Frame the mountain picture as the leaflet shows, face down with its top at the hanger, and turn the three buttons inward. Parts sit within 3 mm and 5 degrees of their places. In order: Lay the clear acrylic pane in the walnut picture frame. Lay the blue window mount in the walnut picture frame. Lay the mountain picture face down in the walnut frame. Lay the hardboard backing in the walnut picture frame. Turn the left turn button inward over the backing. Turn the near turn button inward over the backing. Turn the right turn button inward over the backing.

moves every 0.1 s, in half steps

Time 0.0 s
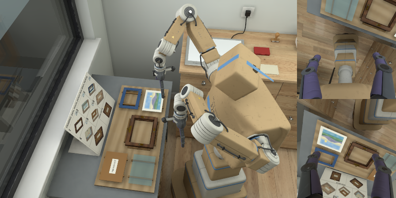C550 R506815535500600500521500402126t500426646i500574647e542717569 L527807451500600500479500598126t500575646i500426647e546725401

R504496498 L504498498
B500501506
B500502521
R502498497 B500503538
B500504546
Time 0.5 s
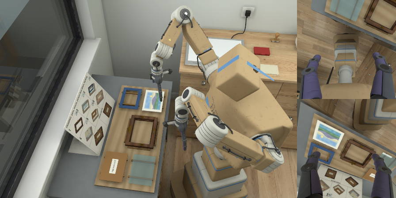C550 R501815527500600500528500404126t500426646i500574647e535717565 L528808445500600500472500596126t500575646i500426647e550725397

L502498497 B501505544
B501503531
B500501514
hold
hold
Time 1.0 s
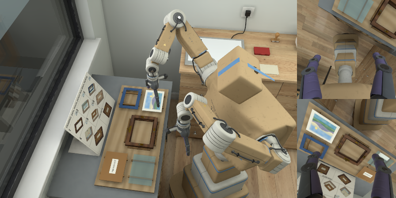C550 R496815519500600500535500406126t500426646i500574647e526718558 L529807439500600500465500594126t500575646i500426647e556725392

hold
hold
hold
R503496502500502500500
R500494510499504502500
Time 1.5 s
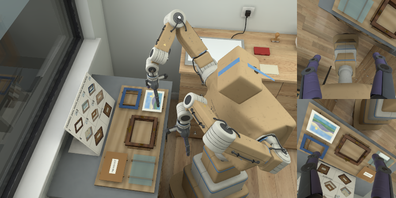C550 R496815519500600500534500406126t500426646i500574647e526718558 L529808439500600500465500594126t500575646i500426647e556725392

R496492519498508503500
R494490528496514505500
R495490534494518505500e526508535
R496490539492522507500e531510538
R498492543491524506500e535518544
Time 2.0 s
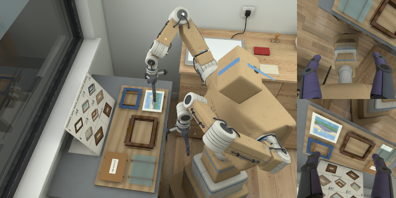C550 R494813528495600494519495402126t500426646i500574647e533720566 L529807439500600500465500594126t500575646i500426647e556725392

R499498544489526504500e536530552
R503504542486526505500e536538552
R508512536483524502500
R512520527481522498500
R515530514480520497500e525568546
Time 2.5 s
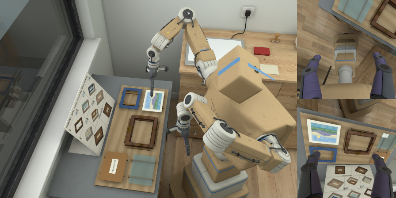C550 R494817537492597479497479402126t500426646i500574647e543731581 L529808439500600500465500594126t500575646i500426647e556725392

R517536498476518495500e518580543
R518542479476512492500e505588536
R518544463476504492500e492590524
R518544446477498490500e479592514
R517538430480492490500e463590502
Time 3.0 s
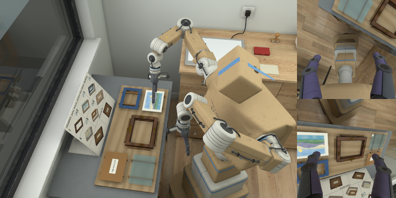C550 R499829528498591458489458410126t500426646i500574647e544754590 L529807439500600500465500594126t500575646i500426647e556725392

R516534422483484492500e451578488
R515528416488478493500e444568478
R517522415492474494500e434556468
R514514418497470498500e428538459
R512506431503468502500e428516453
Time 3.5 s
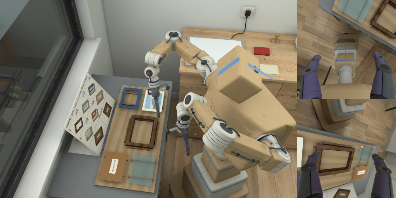C550 R502836507513587453507452413126t500426646i500574647e528770583 L529808439500600500465500594126t500575646i500426647e556725392

R510504443509468504500e431502448
R505500454514468508500e432484444
R500496467517470510500e439472444
R494494481520472513500e448462446
R490492493524474515500e456458445
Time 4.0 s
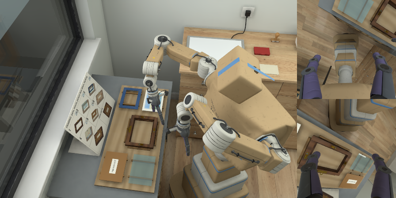C550 R502836498516594471536467413126t500426646i500574647e512766569 L529808439500600500465500594126t500575646i500426647e556725392

R483488502525478516500e463456450
R480484510525482516500e472450454
R479482514524486515500e480452457
R479482514522488514500e484458465
R481482516519490512500e490460470
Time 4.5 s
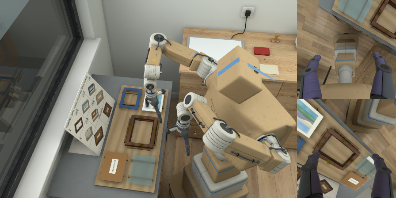C550 R496833501506599491550489414126t500426646i500574647e505754557 L529807439500600500465500594126t500575646i500426647e556725392

R484484515514494511500e495468476
R489486512511496508500e496480485
R494490505508496506500e497484488
hold
hold
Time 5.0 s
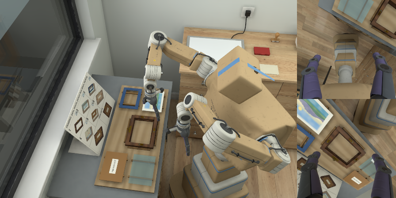C550 R493831504500600499554499416126t500426646i500574647e505748554 L529808439501600500465500594126t500575646i500426647e556725392

hold
hold
hold
R504494498
R507494498
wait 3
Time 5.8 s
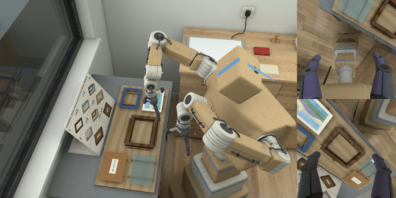C550 R493831504500600500554499416126t500426646i500574647e505747553 L529808439500600500465500594126t500575646i500426647e556725392

R497504480500494500500t500510500i500490500 L502500491500494500500
R493514460500486500500t500509503i500486504e481498458 L500504483500486500500e500498490
R490526437500476500500t500502500i500498500e474502435 L498508469500476500500e503496480
R487532420500468500500t500501499i500499499 L497508460500470500500e500500473
R485536414500464500500t500500498i500501498 L496510459500468500500e497506470
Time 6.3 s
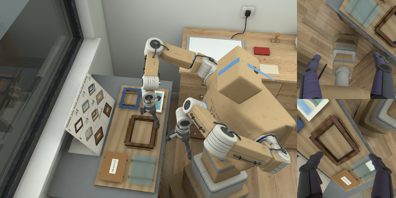C550 R490837490501600500570499428115t500433647i500565648e499748540 L528810432501600500448500586126t500575646i500426647e556725388

R482538411499464502500t500503499i500499499 L496510459500466500500e499504472
R482538411499464502500t500508502i500489502 L496510459499466502500e502502471
R483538412499464502500t500523503i500466502 L496510459499466502500e502502471
R483538412499464502500t500506501i500492501 L496510459500466500500
R483540412498464503500t500492497i500511497 L496510459500466500500
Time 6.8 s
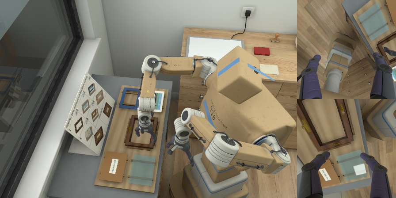C550 R485848466501600501589499455083t500447648i500547650e496754515 L526813421500600500424500565126t500575646i500426647e556726379

R485542411498464503500t500487497i500520497 L496510459500468500500
R483544412499466502500 L496512459500468500500
R486544419499468502500 L497510460499468502500
R487546430499472502500 L499508464499472502500
R491540456499482502500 L499506474500478500500
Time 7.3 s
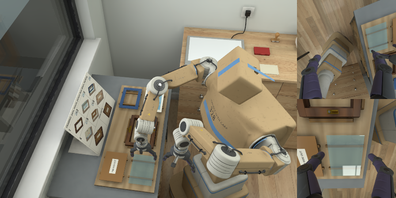C550 R481860447502600501598499481110t500437646i500563647e502764489 L525816412500600500410500543126t500575646i500426647e556729371

R496530482498492503500 L498502486500486500500
R500516497 L501500496
hold
R503498502 L503498502500500500500
R503498502500500500500
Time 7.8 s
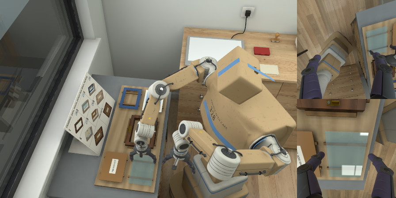C550 R480864444500600500599500484110t500437646i500563647e504768486 L524817410500600500407500537126t500575646i500426647e557730369

hold
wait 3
L504496501
R504496505 L504494501
hold
hold
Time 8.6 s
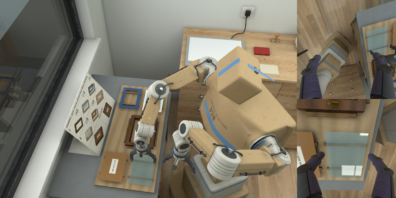C550 R480864444501600500599499484110t500437646i500563647e504768487 L525816410500600500407500537126t500575646i500426647e557730369

hold
R503512502
R505528504497500500500
R504534505
R502530504
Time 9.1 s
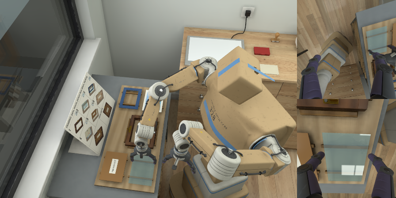C550 R480869445501600499599499484110t500437646i500563647e504771487 L525816410500600500407500537126t500575646i500426647e557730369

R503522502
R503514502
R503506502
R503502502500498500500
hold
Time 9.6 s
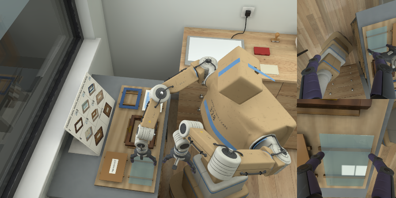C550 R480873445500600499599500485111t500436646i500564647e505774486 L525816410500600500407500537126t500575646i500426647e557730369

hold
Rt500508501i500495500
hold
Rt500506500i500494500
Ri500493501
Ri500493501
Ri500493501
Rt500499501i500493501
Ri500493501
Ri500493501
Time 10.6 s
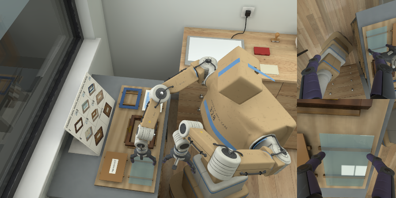C550 R480873445500600499599499485104t500439645i500559646e505774486 L525816410500600500407500537126t500575646i500426647e557730369

Ri500493501
Rt500513502i500481502
Rt500526501i500463499
Rt500536499i500448493
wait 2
Ri500448492
Rt500534498
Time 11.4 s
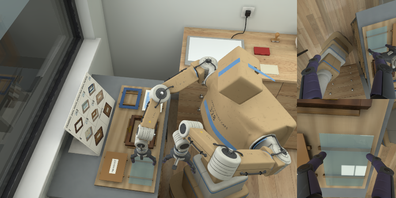C550 R481873445500600499599499485101t500441646i500558646e505774486 L525816410500600500407500537126t500575646i500426647e557730369

R503500502
R503484502
R502462504
R502436514
R503426530
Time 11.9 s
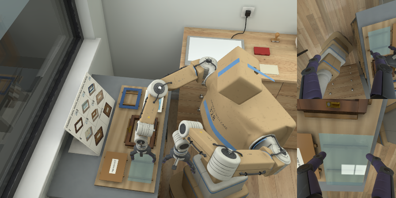C550 R480864446500600499599500485100t500440646i500558646e503769489 L525816410500600500407500537126t500575646i500426647e557730369

R504444561501500498500e476448559
R504472591504500498500e475466576
R501492608505502496500e475484586
R501498611e483490590
R501496608502500497500
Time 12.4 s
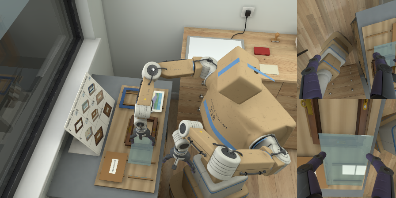C550 R480859471501600501599499484100t500440646i500558646e496760510 L524816410500600500407500537126t500575646i500426647e557730369

R504500608505500496500
R503500605
R504498608504500498500
R505498604504500498500
R503502595504500498500e513510570
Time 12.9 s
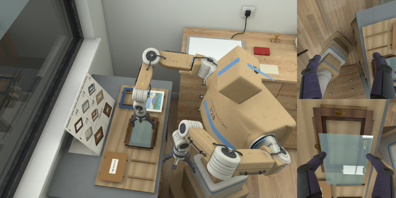C550 R480860499503600504599497484100t500440646i500558646e496758534 L525816410500600500407500537126t500575646i500426647e557730369

R504510581504500498500e512516557
R506518565e512526544 L504498498
R506520539503500500500e505524526
R504516521e500522513
R504508508
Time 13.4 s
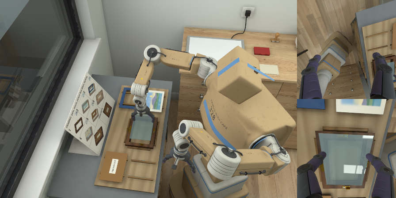C550 R480865512504600506599497484100t500440646i500558646e499763546 L525816410500600500407500537126t500575646i500426647e557730369

hold
hold
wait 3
R502496494
hold
hold
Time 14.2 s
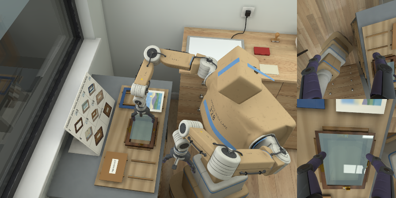C550 R480865512504600506599497484100t500440646i500558646e499764545 L525816410500600500407500537126t500575646i500426647e557730369

hold
R502500494
R501504488497500500500
R502506484
R501506486
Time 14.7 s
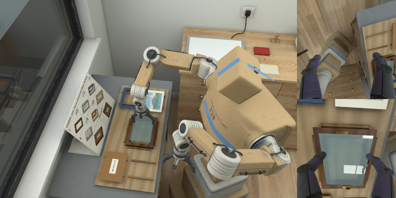C550 R480867509504600505599497484100t500440646i500558646e498765544 L525816410500600500407500537126t500575646i500426647e557730369

R502504491
R502502494
hold
R500498497
R500502497499500504500
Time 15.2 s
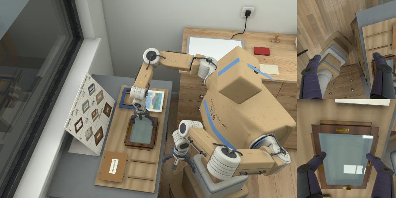C550 R480868508504600505599497484100t500440646i500558646e498766543 L525816410500600500407500537126t500575646i500426647e557730369

R502508497
R504510498499500504500
R504510498499500504500
R504508498
R502502497
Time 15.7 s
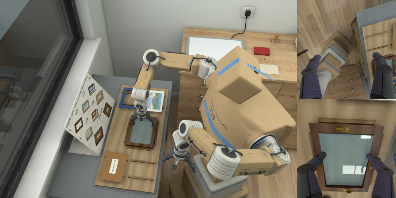C550 R480871508501600505599500484100t500440646i500558646e498768543 L525816410500600500407500537126t500575646i500426647e557730369

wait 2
Rt500531499i500453494
Rt500517502i500473501
R504496498t500501501i500497502
R504494498t500496500i500506500
R502484497t500496499i500507499
R503470500t500495499i500509499
R500454510t500497499
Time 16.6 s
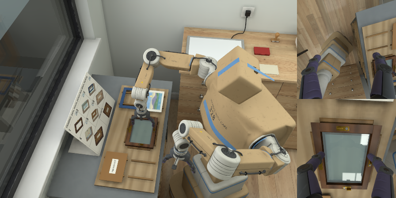C550 R480868508501600504599500484110t500436646i500563647e498766544 L525816410500600500407500537126t500575646i500426647e557730369

R496446525500500500500i500501500
R488460553498500499500t500501500
R480482580
R475496596497500500500i500499500
R475502596
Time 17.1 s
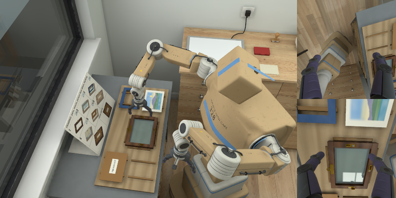C550 R475861524501600503599499484111t500436646i500564647e504762557 L525816410500600500407500537126t500575646i500426647e557730369

R475504596
R475504599500500500500
R476504595499500502500
R475504596e516520522
R475506599499500502500
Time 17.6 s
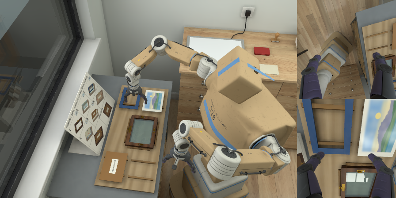C550 R468863547501600501599499485110t500436646i500564647e510765567 L525816410500600500407500537126t500575646i500426647e557730369

R477506598
R476504592
R480502580500500503500
R486500559
R493498540
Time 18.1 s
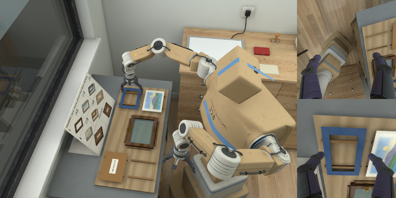C550 R461865572501600499599499485110t500436646i500564647e509769565 L525816410500600500407500537126t500575646i500426647e557730369

R497496518
R502496504500500500500
hold
hold
R504496498
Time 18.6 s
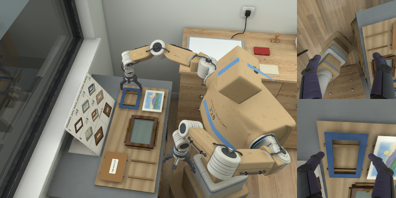C550 R460865575501600499599499485110t500436646i500564647e508769564 L525816410500600500407500537126t500575646i500426647e557730369

hold
R504504498
R504518498
R504526498
R503528500502500501500
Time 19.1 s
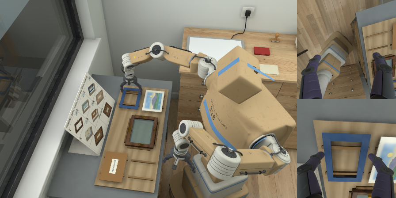C550 R460869575501600499599499485110t500436646i500564647e508772563 L525816410500600500407500537126t500575646i500426647e557730369

R503522500
R504514498
R505508496
hold
hold
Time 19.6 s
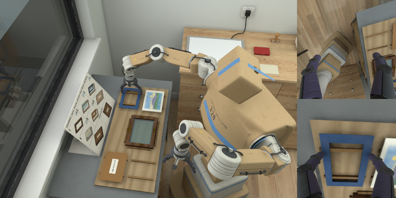C550 R460873575500600500599500485111t500436646i500564647e507775562 L525816410500600500407500537126t500575646i500426647e557730369

hold
Rt500505500i500495500
R504500498
Ri500494500
Rt500505501i500493501
Ri500492501
Rt500500501i500492501
hold
Ri500492501
Ri500492501
Rt500506502i500490502
Rt500520502i500471501
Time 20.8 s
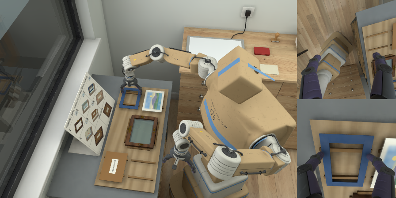C550 R460873575500600500599500485106t500436646i500559646e507775562 L525816410500600500407500537126t500575646i500426647e557730369

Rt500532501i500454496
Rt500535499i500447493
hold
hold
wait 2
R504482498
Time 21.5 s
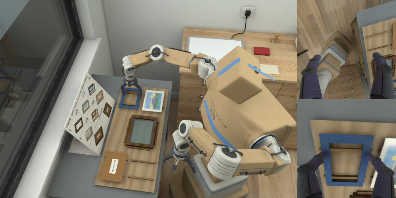C550 R460873575500600500599500485101t500441647i500559646e507775561 L525816410500600500407500537126t500575646i500426647e557730369

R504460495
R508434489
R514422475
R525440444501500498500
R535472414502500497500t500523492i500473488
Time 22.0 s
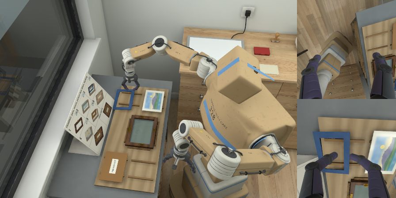C550 R461860572500600500599500485028t500470646i500514642e511765568 L525816410500600500407500537126t500575646i500426647e557730369

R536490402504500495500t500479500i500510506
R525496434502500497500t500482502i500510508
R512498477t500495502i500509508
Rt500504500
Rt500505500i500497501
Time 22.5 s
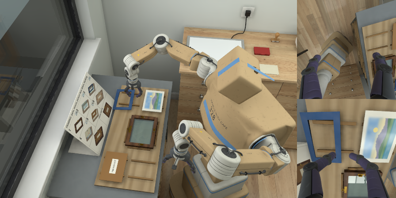C550 R467858556501600502599499485030t500467646i500514646e512764569 L525816410500600500407500537126t500575646i500426647e557730369

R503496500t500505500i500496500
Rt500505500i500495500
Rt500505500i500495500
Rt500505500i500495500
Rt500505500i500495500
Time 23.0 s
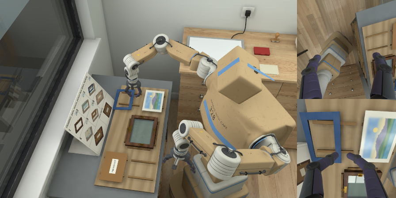C550 R467858556502600502599499485017t500473646i500507647e512764569 L525816410500600500407500537126t500575646i500426647e557730369

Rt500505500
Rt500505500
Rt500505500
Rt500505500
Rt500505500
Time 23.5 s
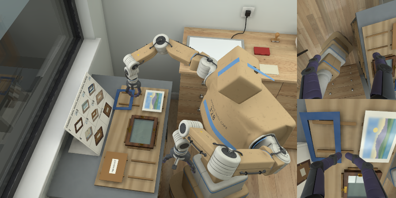C550 R467858556502600502599499485007t500480646i500504647e512764569 L525816410500600500407500537126t500575646i500426647e557730369

Rt500505500
R504498505500502500500t500496500i500516500
R506500519498504499500t500483500i500528500
R506506539498510496500t500471500i500537500
R507510560496516495500t500466500i500540500
